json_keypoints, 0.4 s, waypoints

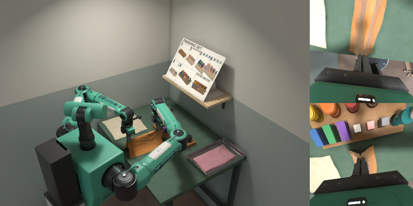R 651 109 111, 0 1 -100, -26 -97 -1, 3. L 434 164 112, 0 0 -100, -26 -97 0, 3. Base. Camera -459 -986 1321, 59 60 -54, 71 -71 -1
{"right": {"points": [651.1, 108.1, 230.7, 654.1, 119.7, 110.7, 648.2, 97.8, 110.6]}, "left": {"points": [433.5, 164.2, 232.3, 431.1, 152.7, 112.4, 437.0, 174.7, 112.3]}, "base": [0.0, 0.0, 0.000]}

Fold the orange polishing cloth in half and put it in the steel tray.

{"right": {"points": [651.2, 108.6, 272.7, 654.5, 121.5, 152.8, 648.0, 96.9, 152.7]}, "left": {"points": [433.7, 165.0, 274.5, 430.7, 152.2, 154.6, 437.3, 176.9, 154.5]}, "base": [-0.1, 0.0, 0.000]}
